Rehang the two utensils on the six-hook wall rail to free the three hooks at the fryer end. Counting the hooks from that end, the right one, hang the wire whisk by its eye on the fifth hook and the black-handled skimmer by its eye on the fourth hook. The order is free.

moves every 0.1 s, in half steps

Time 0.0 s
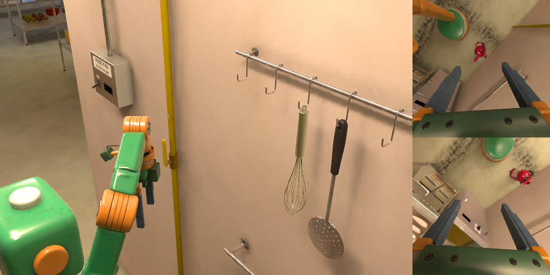C528 R489673320500600500515500599080e445638313 L460672467500600500515500599080e455633421

R497500499 L497500499
R497496499 L497494499
R497482499e500482500 L497482499e500482500
R497466499e499464498 L497466499e501464497
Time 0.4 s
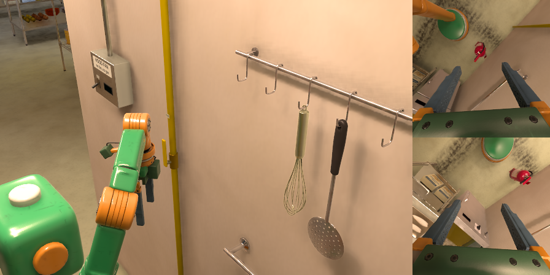C528 R490670320500600500515500599080e445636313 L460669467500600500515500599080e454631421

R497452499e503456503 L497452499e501456502
R497446499e501452519 L497446499e500458504
R497452499e501454513 L497452499e499458503
R497458499e500458500 L497458499e500458500
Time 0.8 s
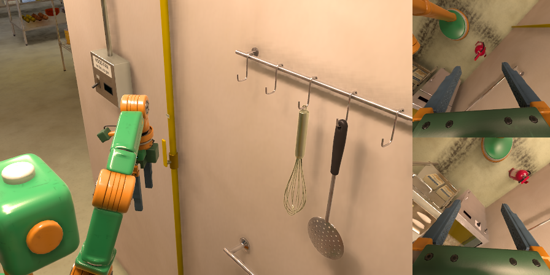C528 R489659320500600500515500599080e446626315 L460658467500600500515500599080e454622421

R497462499e500460494 L497460499e502458499
R497470499e498462486 L497468499e504460494
R497484497e498476486 L497484499e502474495
hold
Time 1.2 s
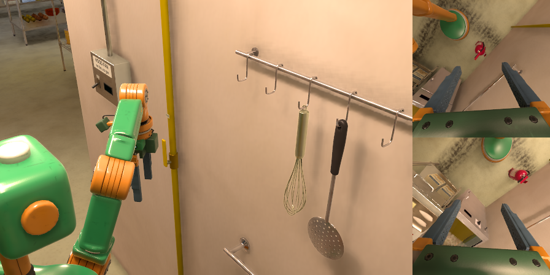C528 R489654320500600500515500599080e445618313 L460653467500600500515500599080e455614421

hold
hold
hold
L504504516509502501470
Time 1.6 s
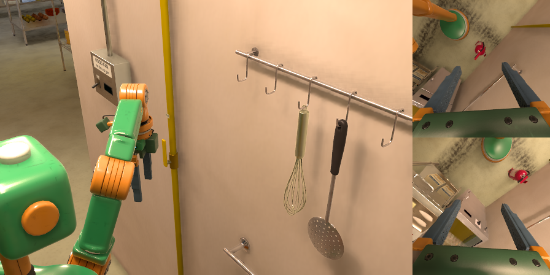C528 R489654320500600500515500599080e445619313 L460653468500600501516499599078e455614421

L512510534520506500500
L520512552528508504500
L526514563534508503500
L530514567536508504500
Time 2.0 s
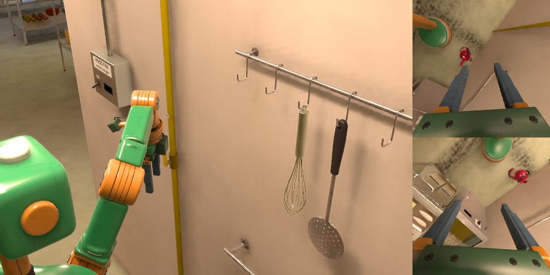C528 R490654320500600500515500599080e445619313 L466656479498598522521479595050e459615419

L529510568538510503500
L528506566538510503500e519510483
L528504562538510503500
L527500560538510503500
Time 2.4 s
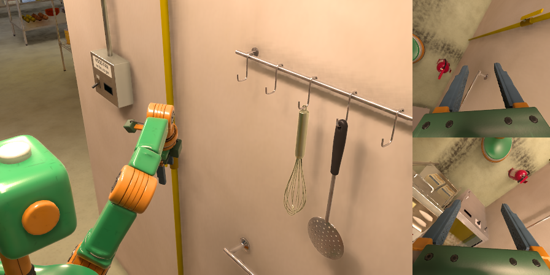C528 R489653320500600500515500599080e445618313 L472658494497588547529455585050e464618417

L526498556539510505500
L527494554539510505500
L527490549539512505500
L526488546537512506500
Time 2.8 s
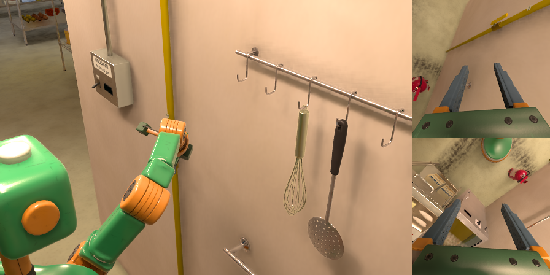C528 R490654320500600500515500599080e445618313 L479657505498571570538436567050e469622414

L524484542537510506500
L524480537537510506500
L525480533538512508500
L524478527538512508500
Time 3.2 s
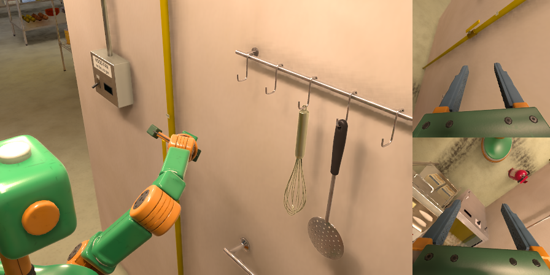C528 R489653320500600500515500599080e445618313 L484653514500550587546423544050e474626412

L525474522537512506500
L527470517537512506500
L525468513536512509500
L527468508536512509500
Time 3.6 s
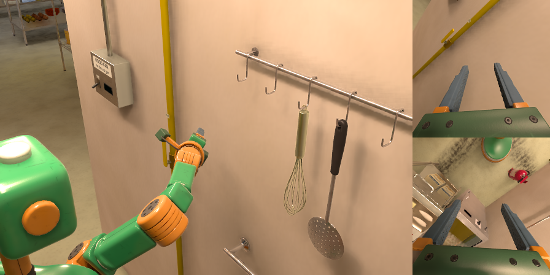C528 R490653320500600500515500599080e445618313 L491647517506524597554418518050e477630409

L529468503535512507500
L530466498534512508500
L533466495534514509500
L534466488536514509500e517528493
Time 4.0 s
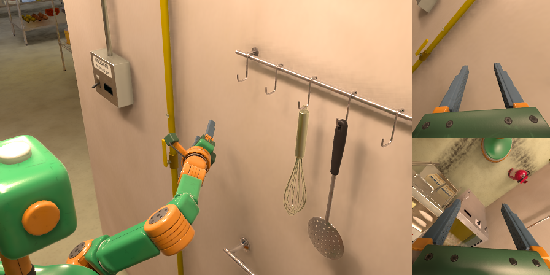C528 R490653320500600500515500599080e445618313 L498639517514499599560420491050e480634408

L534466483535516507500e518532490
L536466478534516508500e518534492
L539468473534516508500e517534493
L538470467535516505500
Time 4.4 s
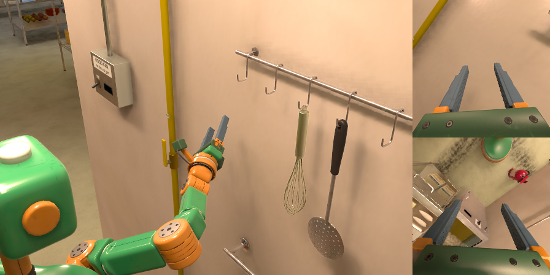C528 R490653320500600500515500599080e445618313 L507633512527476593562430464050e484641406

L539472464535518505500
L541472459533518506500
L540476455533518506500
L539478449533520506500
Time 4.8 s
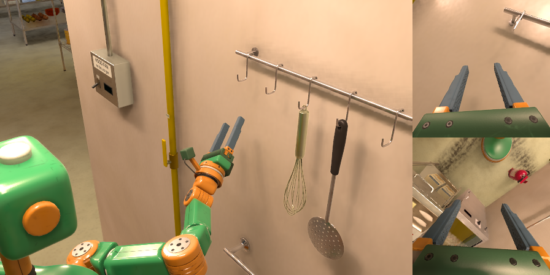C528 R490653320500600500515500599080e445619313 L517627503540455580558445440050e487649405

L540482444533520506500
L538486441532520504500
L537488439532520504500
L536492435532522504500
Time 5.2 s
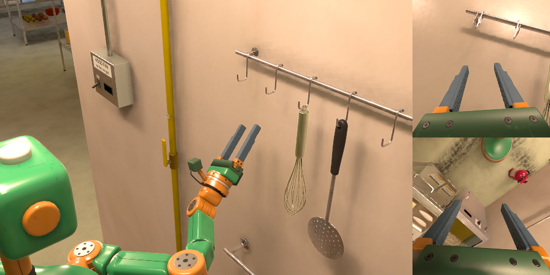C528 R490653320500600500515500599080e445619313 L526624490552440560550464421050e488658403

L534496431532522504500
L528500427531522502500e502532499
L525504425530524500500e502530499
L522506423530524500500e500534500
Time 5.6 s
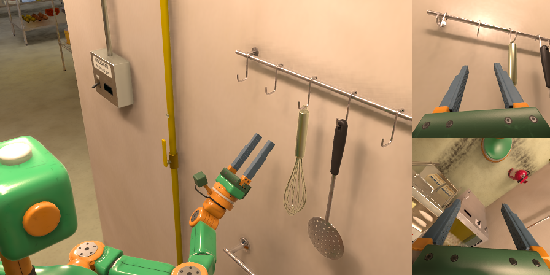C528 R489653320500600500515500599080e445619313 L533625474561430536535484408050e489665402

L518510425529524501500e500534504
L511510439524520501500e500528504
L505508455517514499500e500518504
L501504476508508499500
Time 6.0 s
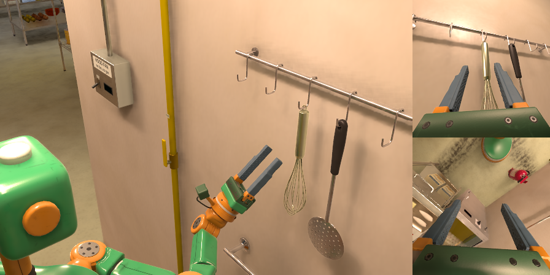C528 R490653320500600500515500599080e445618313 L536627462565426516524499403050e488671402

hold
hold
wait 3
L496498500
L494498500
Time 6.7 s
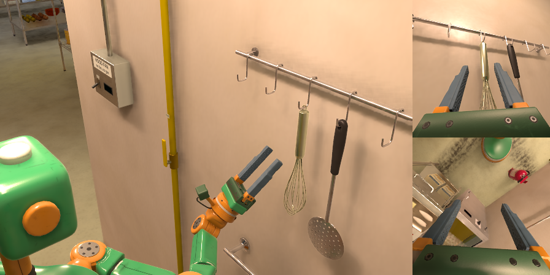C528 R490653320500600500515500599080e445618313 L536627462565426516523500403050e488671402

hold
hold
hold
L513492499
L530486500503500501500
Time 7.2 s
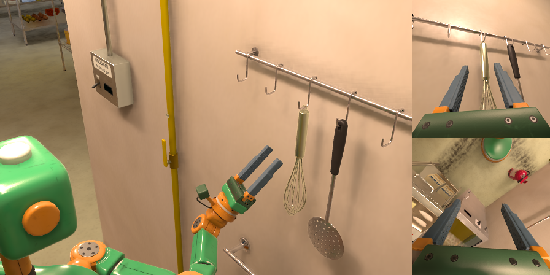C528 R489653320500600500515500599080e445618313 L537626462565426516523499403050e488671402

L546480502
L554476505
L554476505
L548478506
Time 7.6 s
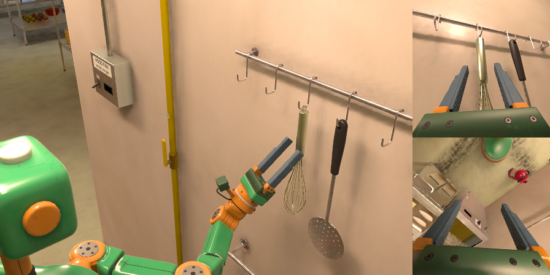C528 R490653320500600500515500599080e445618313 L548621463565425515523501403050e490668407

L535482507
L523488503
L511494500
hold
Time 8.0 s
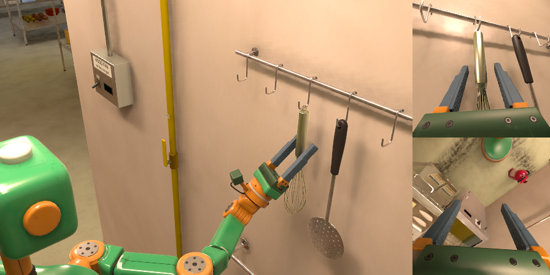C528 R490653320500600500515500599080e445618313 L555618464565425515523501403050e491666411

L496498500
hold
L497498499500500500460
L497498499500500500460
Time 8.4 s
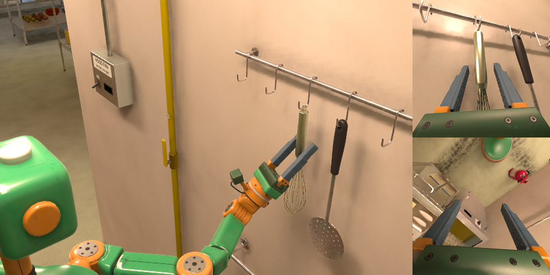C528 R489653320500600500515500599080e445618313 L555618465565426515523501403038e491666411

L496500500500500500462
L495500498
hold
hold
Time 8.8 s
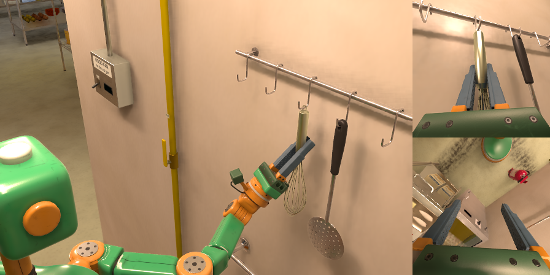C528 R490653320500600500515500599080e445618313 L555618464565426515523501403018e491666411

L489498494500500504500
L481496491498500512500
L475496487495500519500
L472496486492502523500
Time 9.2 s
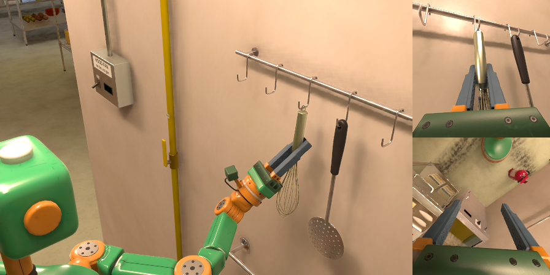C528 R490653320500600500515500599080e445618313 L552618463572433517523501403018e490665406

L471496488493502525500e489470468
L474496489494502526500e489462479
L474496489492504527500
L476494490490504528500
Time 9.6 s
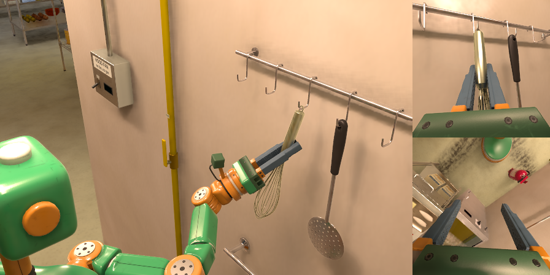C528 R489653320500600500515500599080e445619313 L547618461585450519521498402018e487657400

L476492490490504528500
L476490489488506529500
L475488487488506529500e487460501
L475486487488508529500e492470508
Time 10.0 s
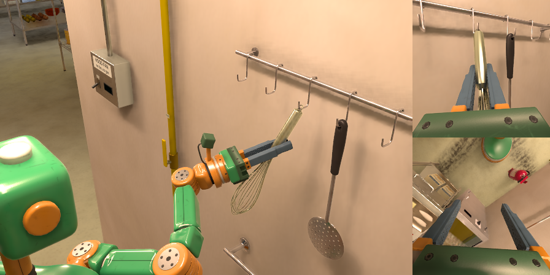C528 R490653320500600500515500599080e445618313 L542617459593470519518493402018e483647398

L478488488486508530500e495472515
L480488489486506528500e494472516
L488492492490502517500e496484510
hold
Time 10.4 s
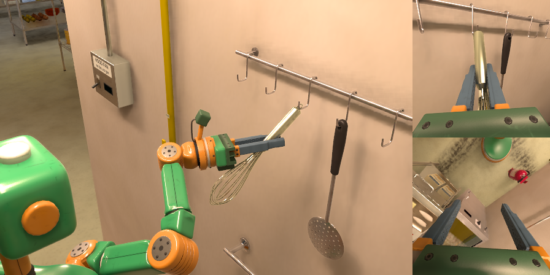C528 R489653320500600500515500599080e445619313 L538615457598493517516486402018e482642401

hold
hold
L491494495494504511500e498486512
L482490493484506524500e490466522
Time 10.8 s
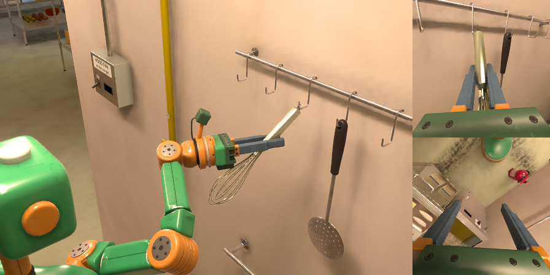C528 R489653320500600500515500599080e445619313 L537614457599496517516484403018e482641402

L479486491482506529500
L479484491481504527500
L481480491480504526500
R496500500 L481478491480502524500
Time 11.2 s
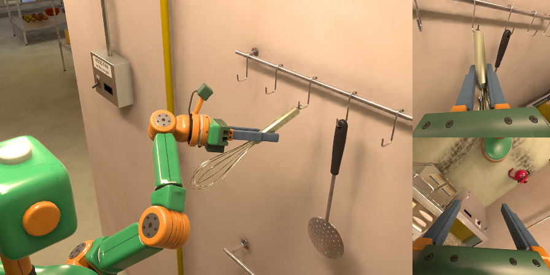C528 R490654320500600500515500599080e445619313 L534611455597520511517473405018e477631408

L484476492482502519500
L489476494486500514500
L493480494492500508500
L497484497
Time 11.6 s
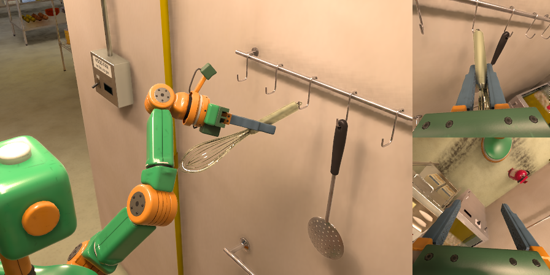C528 R489653320500600500515500599080e445619313 L531607454594533508520465409018e472624414

L497484499504500494500
L496484500506500493500
L485482506506498493500
L475482517504492494500
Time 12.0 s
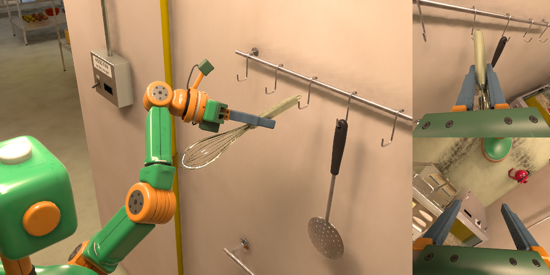C528 R490654320500600500515500599080e445619313 L531604454595529510520467408018e472624414

L463488537501486497500
L455496553500484500500
L456500560500482500500
L460504556499484498500
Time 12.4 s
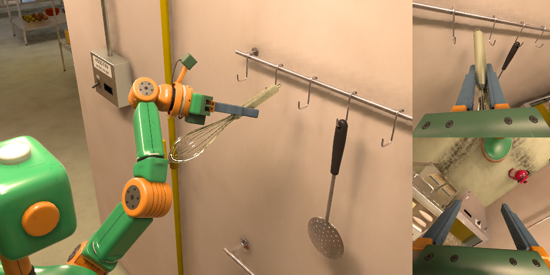C528 R489653320500600500515500599080e445619313 L522602464594528520529467410018e470622417

L472508542499486498500
L483510527500490500500
L491506510
hold
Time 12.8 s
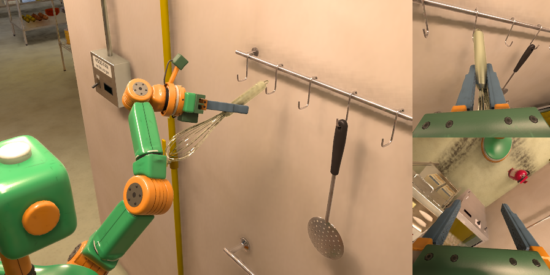C528 R490653320500600500515500599080e445619313 L519604471592528527535466413018e471623418

hold
hold
hold
hold
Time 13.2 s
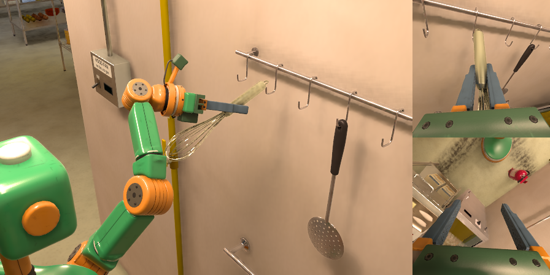C528 R489653320500600500515500599080e445619313 L518604471592528527535466413018e470623418

L497502499497500503500
L497506499494500507500
L496508500496500506500
L496510500497500503500
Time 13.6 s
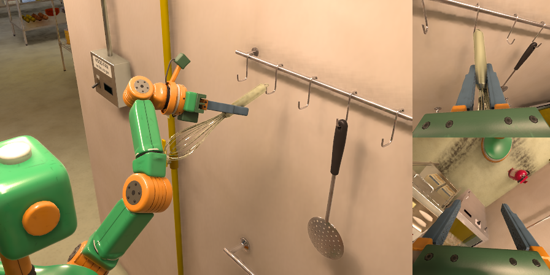C528 R490653320500600500515500599080e445619313 L518606471591532526537465414018e470622420

L497512499
L499512498e505504487
L501516502506500493500e509508475
L503520503513500484500e518518466
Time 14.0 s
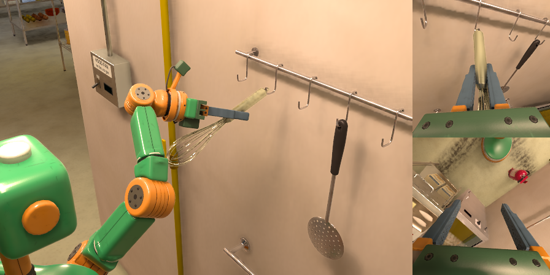C528 R490653320500600500515500599080e445618313 L519609472592529526536465413018e471623417

L509522505517500478500
L510522509518500475500
L513520510518498475500e532538484
L513518510520498474500
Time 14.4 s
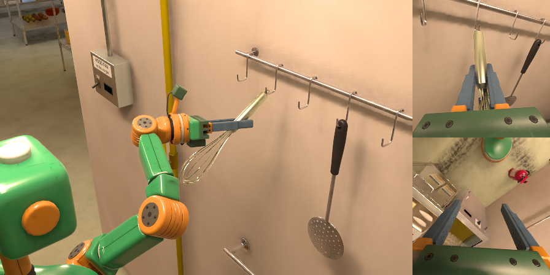C528 R490653320500600500515500599080e445618313 L523614474595505530530472409018e478630411

L513516510520500474500
L513514510517500473500
L514512512517498473500
L515510511519498473500
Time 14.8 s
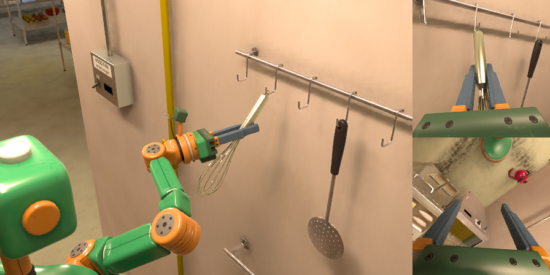C528 R490653320500600500515500599080e445618313 L526617476594484530526479406018e483637410

L515508511519498473500
L518506512517498473500
L518504512516498472500
L517504510516500472500
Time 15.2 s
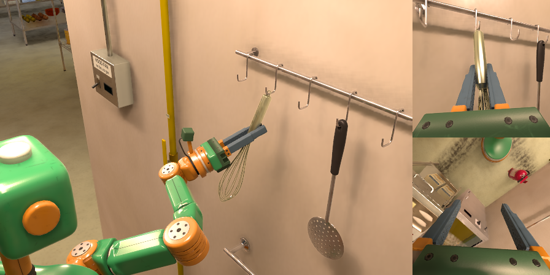C528 R490653320500600500515500599080e445618312 L531618479588460527524488404018e487646413

L517502510516500472500
L518500512516498472500
L518498512516498472500
L517496510516500472500
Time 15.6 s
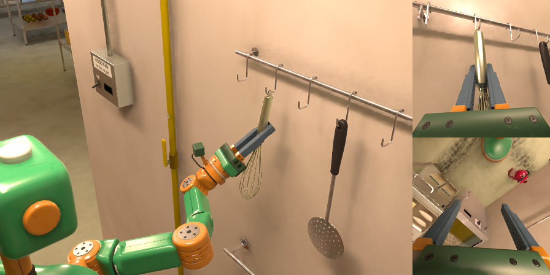C528 R490653320500600500515500599080e445618312 L537619483575437520523497403018e490653419

L517498510515500474500
L515498511510500478500
L509498505506500489500
hold
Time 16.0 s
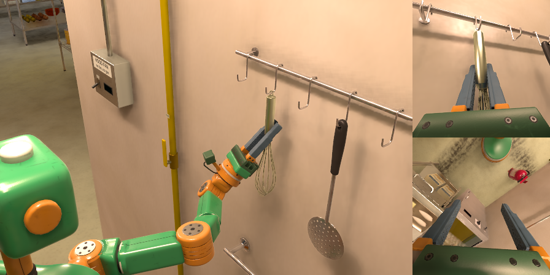C528 R490653321500600500515500599080e445618312 L540619485566426515523501403018e491658426

hold
hold
hold
hold
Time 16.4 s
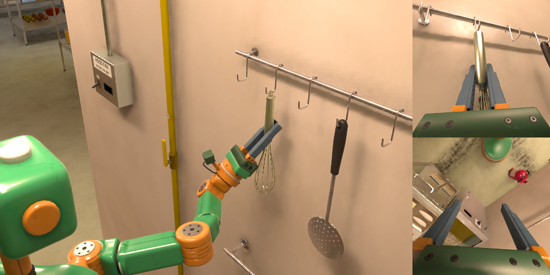C528 R489653320500600500515500599080e445618312 L540618484566427515523501403018e491658425

hold
L497498497
L496498495501500497500
hold
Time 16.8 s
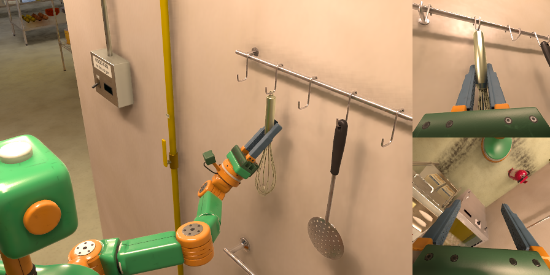C528 R490653320500600500515500599080e445618312 L540618485566426515523501403018e491658425

L497498497500500500500
hold
L495498498500500500532
hold
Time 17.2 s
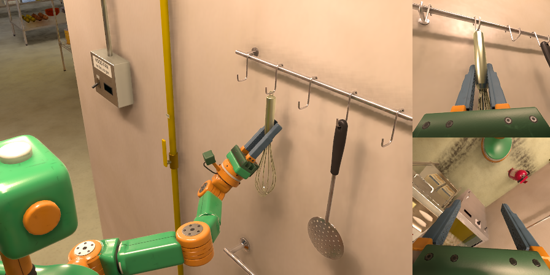C528 R490653320500600500515500599080e445618312 L540618485566426515523501403030e491659425

hold
hold
hold
hold
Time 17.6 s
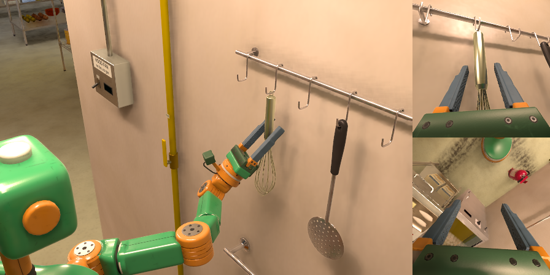C528 R490653320500600500515500599080e445618312 L540618484566426515523501403050e491659425

hold
L497498497
L487500495500498500500
L470504491501496497500
L450508484502492495500
